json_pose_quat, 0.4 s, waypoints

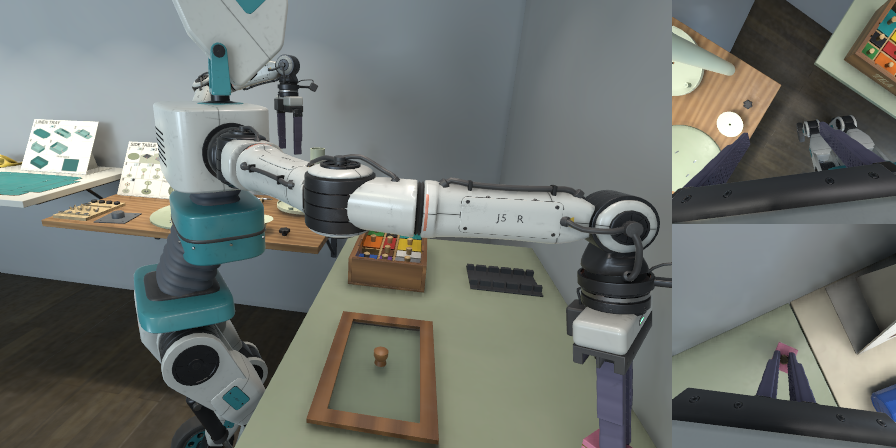R 323 -803 95, 6 -19 -98, -96 -29 0, 15. L 359 320 276, 0 0 -100, 0 -100 0, 128. Camera -147 -982 480, 44 84 -32, 89 -46 2
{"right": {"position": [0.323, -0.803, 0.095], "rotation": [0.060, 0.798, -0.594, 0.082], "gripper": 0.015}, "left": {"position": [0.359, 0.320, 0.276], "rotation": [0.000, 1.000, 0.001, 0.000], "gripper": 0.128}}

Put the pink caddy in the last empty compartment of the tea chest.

{"right": {"position": [0.329, -0.749, 0.165], "rotation": [0.061, 0.799, -0.592, 0.083], "gripper": 0.000}, "left": {"rotation": [0.000, 1.000, -0.001, 0.000]}}
